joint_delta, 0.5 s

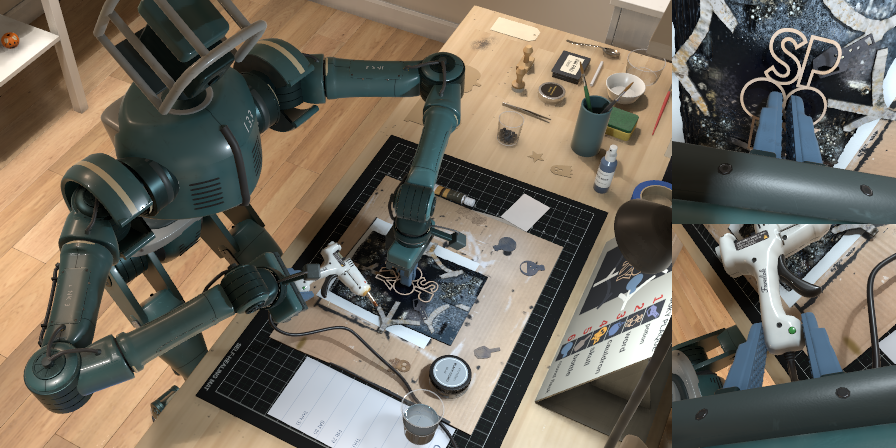R joints 81 55 -75 125 -68 61 2, 345 -60 137, -9 69 -72, 87 -30 -40, 32. L joints 96 39 -100 106 -88 83 78, 437 142 43, 0 1 -100, 19 -98 -1, 6. Torso joints 251. Base. Camera 999 -739 1345, -43 51 -74, 77 64 0

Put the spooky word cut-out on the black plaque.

R499501501500501499498468 L488504490514461476517497 B500500500
